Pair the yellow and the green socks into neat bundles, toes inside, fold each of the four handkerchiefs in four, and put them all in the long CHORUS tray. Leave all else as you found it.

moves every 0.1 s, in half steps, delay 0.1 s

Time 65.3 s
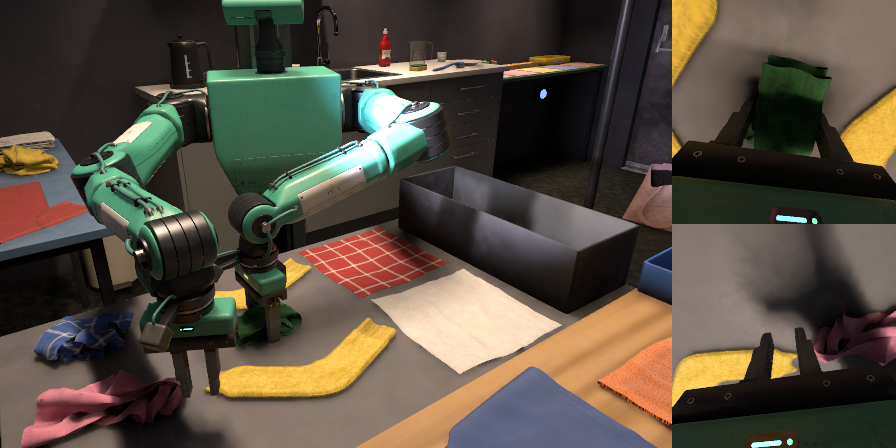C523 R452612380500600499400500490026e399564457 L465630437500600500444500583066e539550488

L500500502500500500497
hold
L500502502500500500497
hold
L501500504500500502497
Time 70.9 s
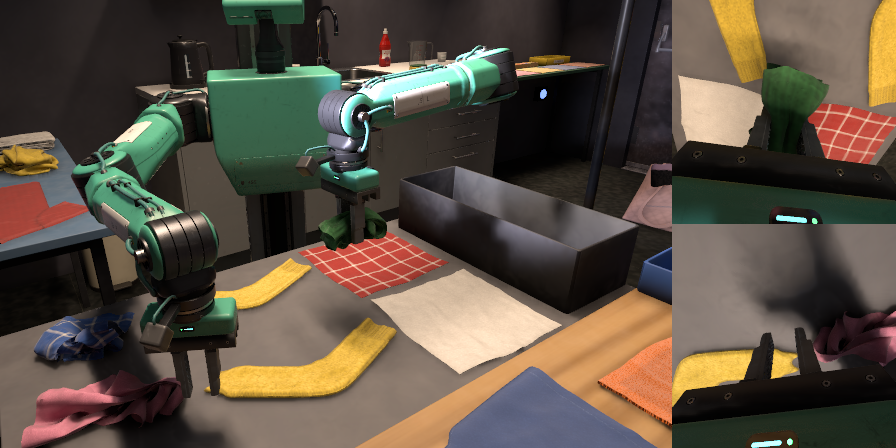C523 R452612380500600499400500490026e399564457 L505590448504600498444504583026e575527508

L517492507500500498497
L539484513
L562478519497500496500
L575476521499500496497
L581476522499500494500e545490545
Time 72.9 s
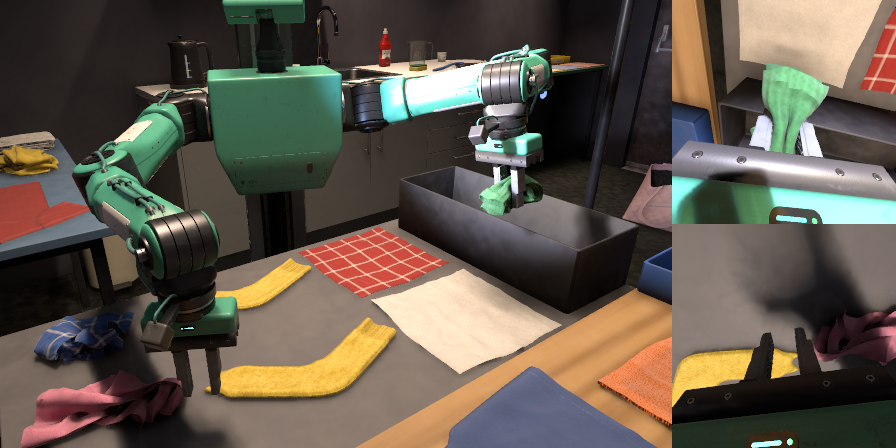C523 R452612380500600499400499490026e399563457 L581581465516599495446513583022e610531551

L582504526499500494500e515514540
L580508528
L578516527499500496500
L576524527499500494500
L565528525499500494500
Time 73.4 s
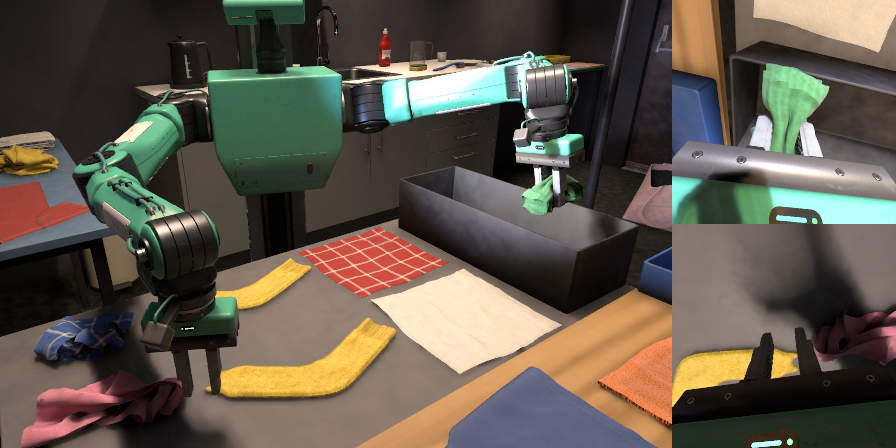C523 R452612380500600499400499490026e399564457 L604585472520598495447516583022e615537565

L553528523499500496500
L538526520499500496500
L525518514
L510508508
hold
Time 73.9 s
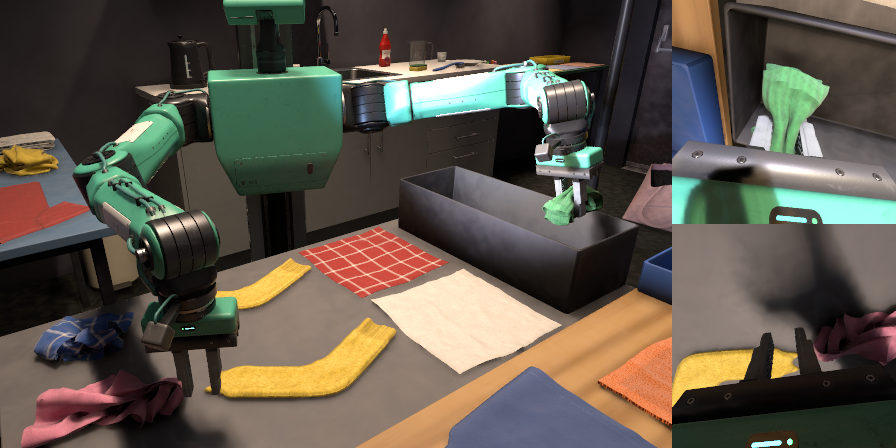C523 R452612380500600499400499490026e399564457 L614591475522597494447517583022e617541571

hold
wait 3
L494496501
hold
hold
hold
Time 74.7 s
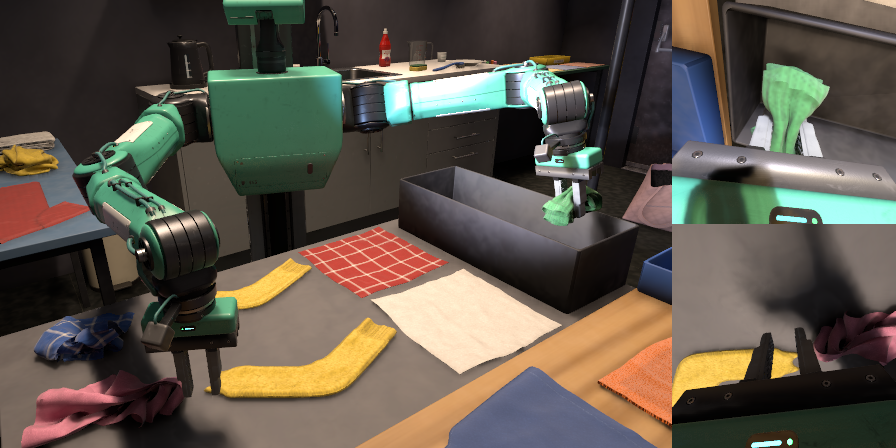C523 R452612380500600499400499490026e399564457 L614591476522597494447517583022e617541571

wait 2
L498500500
L498510500
L500524502
L502540502e499502496
L502550502
L502552502
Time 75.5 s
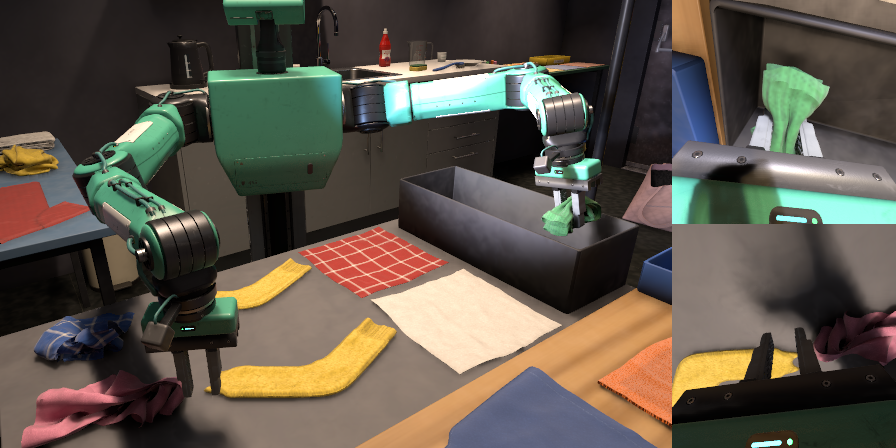C523 R452612380499600499400499490026e399564457 L614598475522597494447517583022e617542571

L502554502
L502554500500502498500
L500556500
L498556502
L500554502
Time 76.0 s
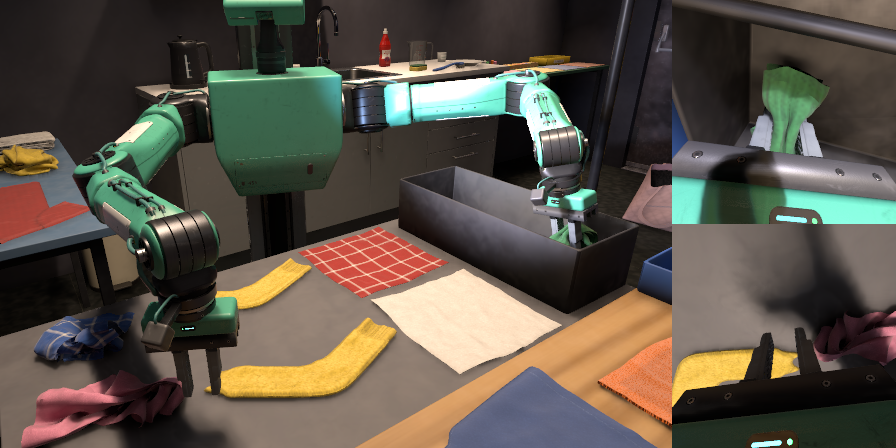C523 R452612380500600499400499490026e399564457 L615613475523597494448517584022e617546570

L500548502
L500542500
L498532500e498500486
L498522500e498496488
Le498498490
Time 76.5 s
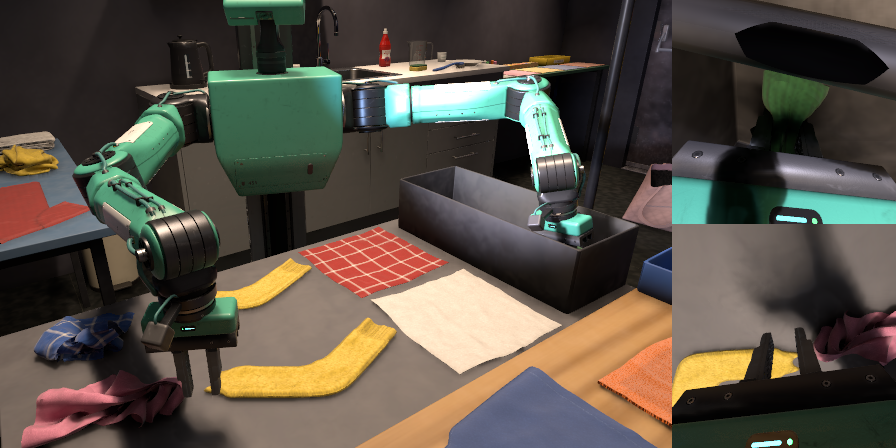C523 R452612380499600499400499490026e399564457 L615625475523597494448517584022e617549569

hold
hold
hold
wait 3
L498498502500498500540
L498498502500498500540
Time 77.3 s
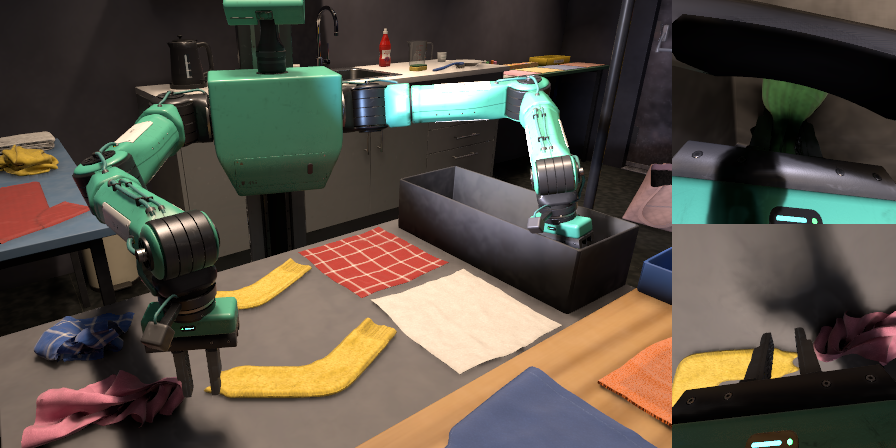C523 R452612380500600499400499490026e399564457 L615625475523597494448517583030e617549568

L498498500500500500540
L498496500500502500524
hold
hold
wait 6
L494484503
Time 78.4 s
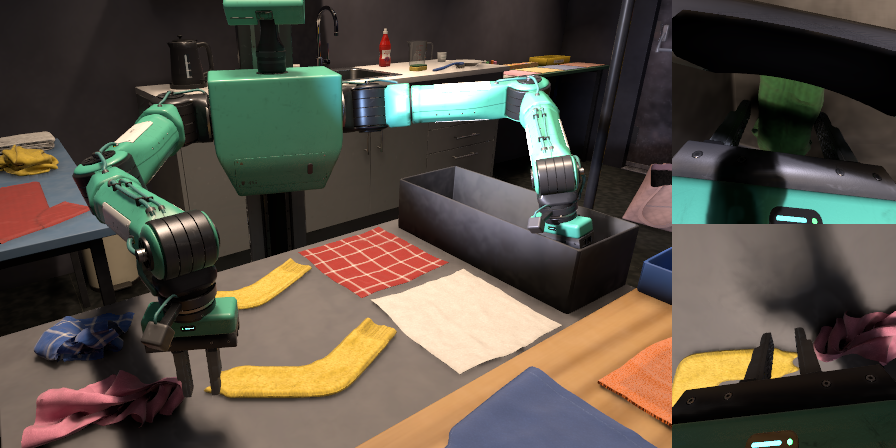C523 R452612380500600499400499490026e399564457 L615625475522597494448517584075e617549568

L492468503500498500500
L489450504
L487442504
L485436505
L485436507500500502500
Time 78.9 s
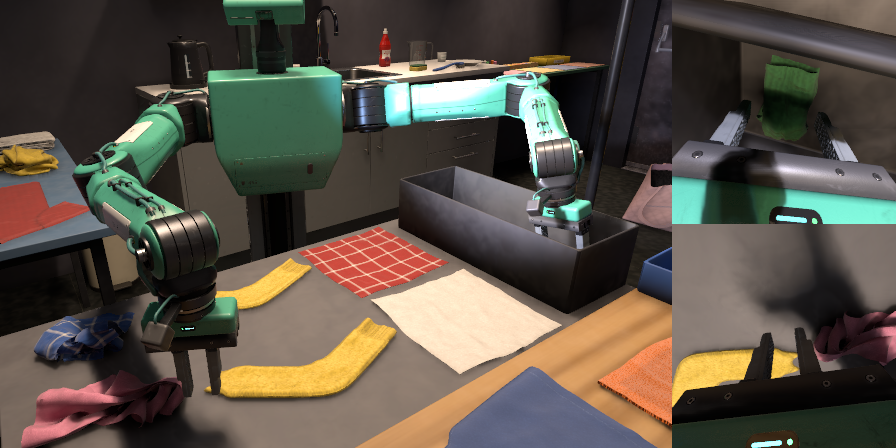C523 R452612380500600499400499490026e399564457 L613615476523597494447517583075e617547570

L487436506501498504500
L489436506501498506500
L487434504503500508500
L487436504503500508500e497480492
L487442504e497480492
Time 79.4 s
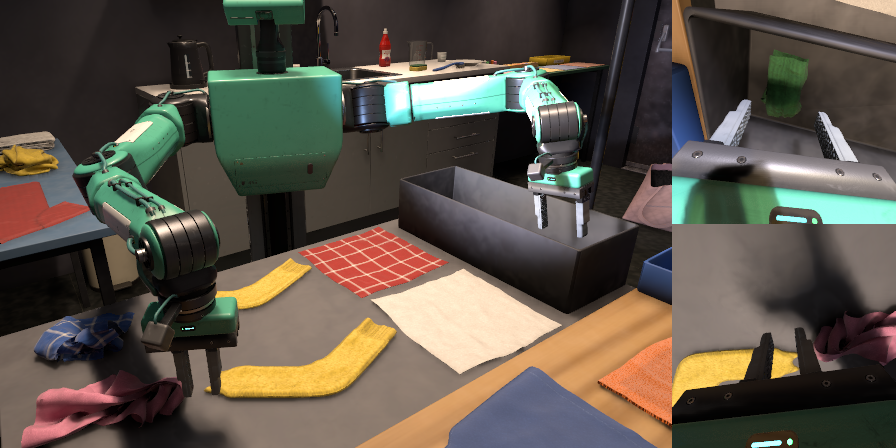C523 R452612380499600499400499490026e399564457 L610599477518598496446513583075e617544571

L489448504501500504500e497482492
L491460504501500504500
L494472501
L494484503
hold
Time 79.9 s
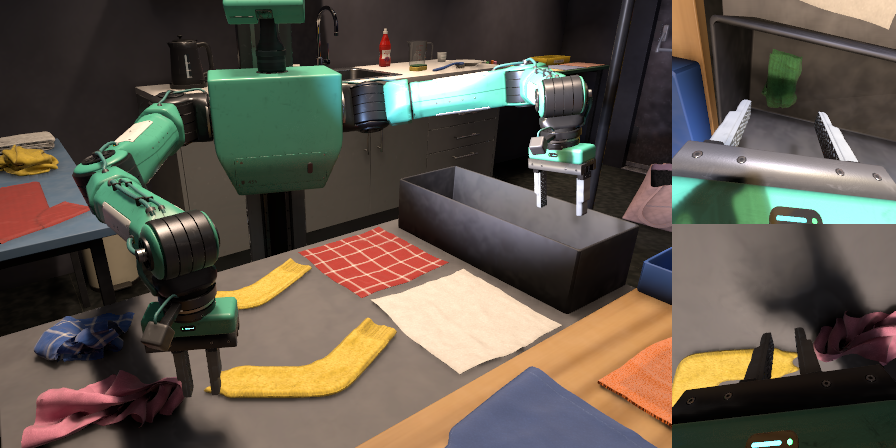C523 R452612380499600499400499490026e399564457 L608589477515599496445511583075e617540571

hold
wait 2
R496498503500500500518 L487496494500492502465
R499498504 L475492486501482504500
R499498506 L459488477501472504500
R499500508 L446488473501466506500
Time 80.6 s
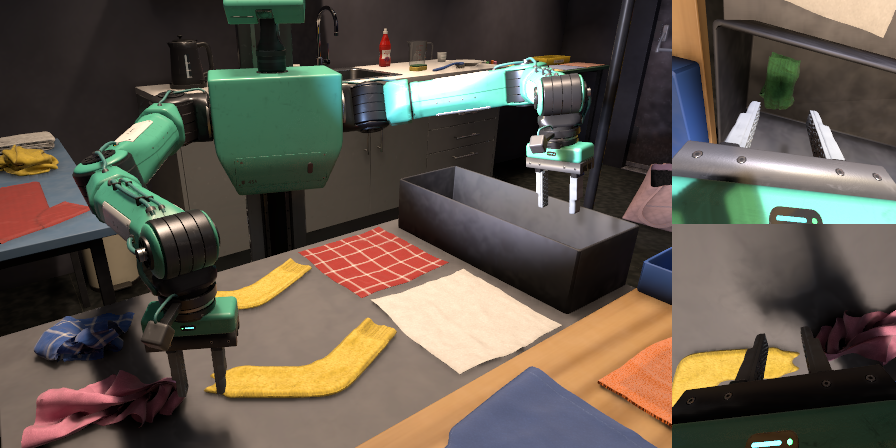C523 R452612380499600499400499490044e399564457 L606588476514599498440510580044e616540569

R498498511 L438490468499464506500
R498498513500502498500 L435492467499462506500e482480446
R499498514 L433494467499462506500e480480445
R499500514502502500500 L431494466499462506500e478482445
R499498514 L429496466499464506500
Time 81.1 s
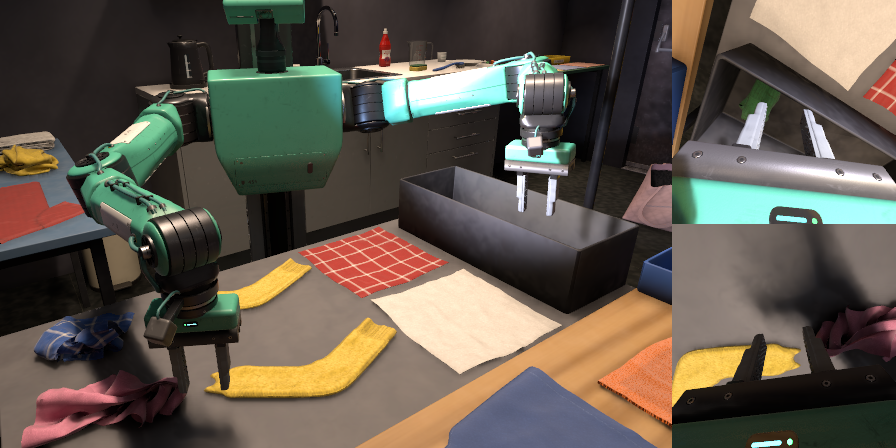C523 R452612383500600499400500491044e395565457 L589587467508600501416506553040e611534554

R500498514 L429498464499464506500
R499498514 L431500466499464506500
R499500514500502498500 L434502469499462504500
R499500516 L434506471498462502500e473488448
R499500516500502500500 L430512470498462500500
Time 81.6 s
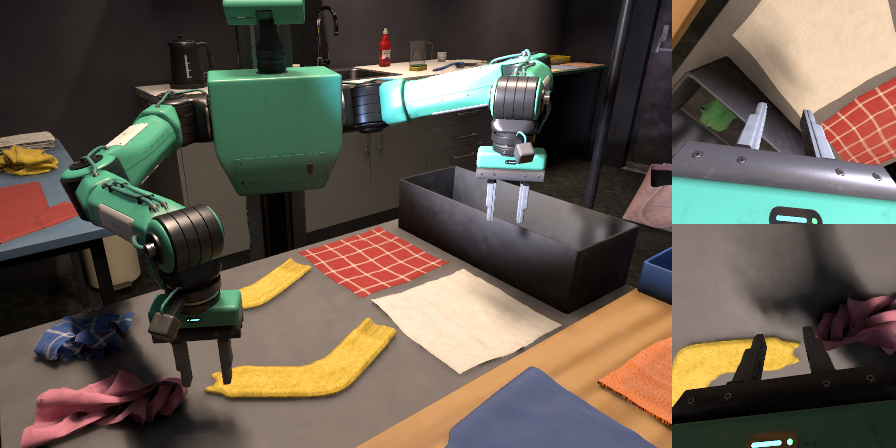C523 R452612386500600500400500492044e393566457 L574587459504600503403503526040e607533544

R499502518500502500500 L427516466498462500500
R500504520500502500500 L427520466498462502500
R498504521 L425522465498462502500
R498502521500502500500 L425524467498464502500e462500446
R500502520500504500500 L427528468496464501500e460500446
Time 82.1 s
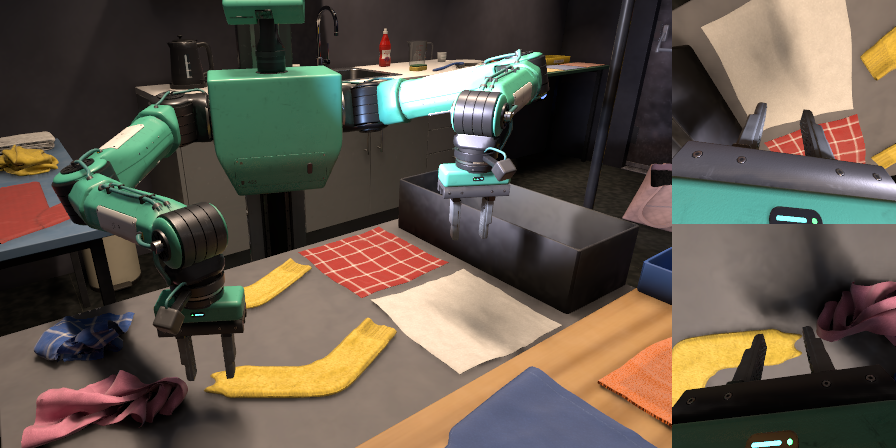C523 R453613390500600500400500494044e389568458 L555592450502600503400502492040e599532531

R500504520 L432528471496462501500e461502450
R499504518502502500500 L437528475498462502500
R499506518502502500500 L441528476498462502500
R499506518500502500500 L441532476498462502500
R500510520500502500500 L441538474498462500500
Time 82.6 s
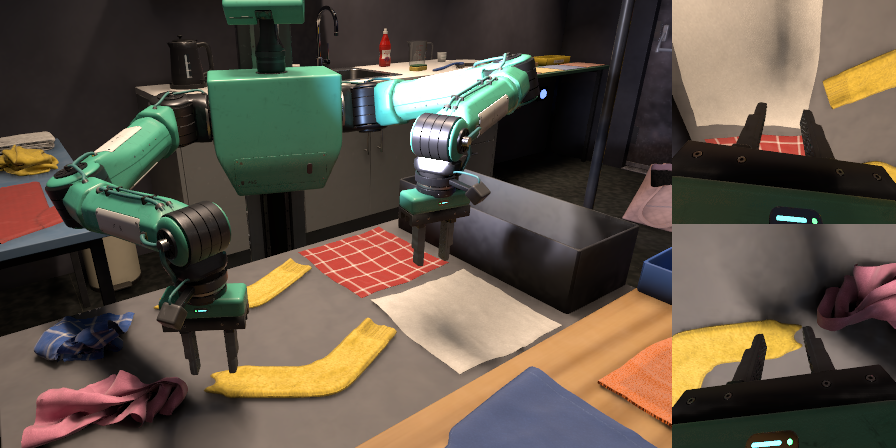C523 R453615395500600500400500496044e385570459 L537601442500600501410501456040e587533517

R500512522500502500500 L439546474500462500500e453516451
R500516522500502500500 L437554475500464500500
R500518520500504500500 L441558478498462500500
R502520520 L446560481498462500500
R503518518500502500500 L459556485500466500500
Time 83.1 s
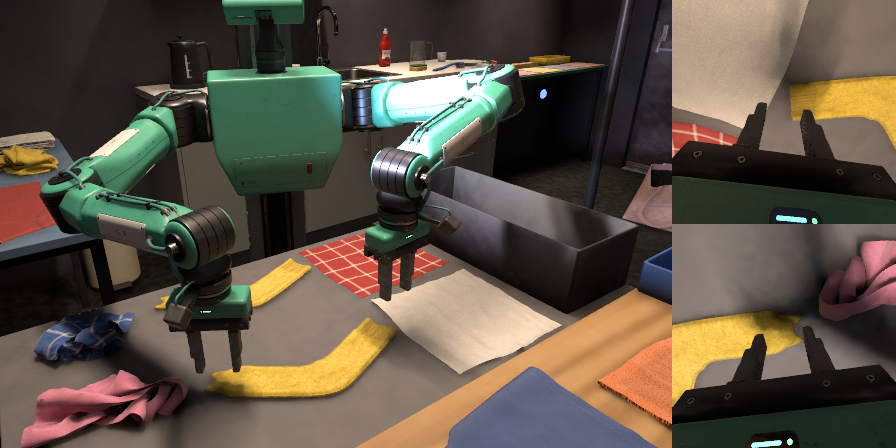C523 R453619399500600500400500499044e382573459 L522613436500600501428501431040e578537508

R500516514500502500500 L468552489500472500500
R500514510 L479540494498478500500e478522481
R499510508 L487528498498484500500e483512487
L494512501
hold
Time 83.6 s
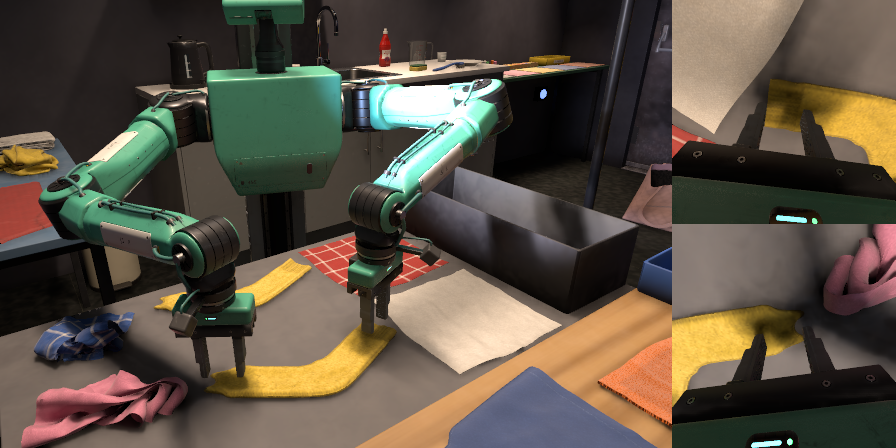C523 R453623402500600500400500500044e380575460 L515625433500600500446500416040e571542502

R500498502 L500498502
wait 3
L502498502
hold
L502498502
hold
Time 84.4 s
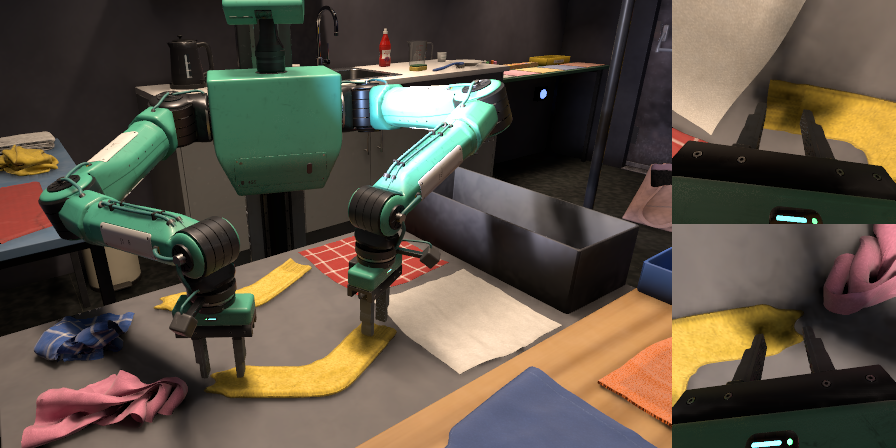C523 R453623402500600500400500500044e380576460 L515626433500600500447500415040e571542502

hold
R500502502 L500502502
R500510502 L500510502
R500516502 L500516502
R500516502 L500516502
R500512502 L500512502
R500508502 L500508502
